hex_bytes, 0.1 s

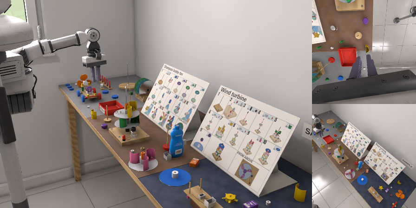R -306 473 1612, 1 100 -1, -77 1 -63, 15. Base. Camera 698, 0 35 94, 100 0 0

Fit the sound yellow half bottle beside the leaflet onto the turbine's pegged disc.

800800800800800800DC683E76B7C1
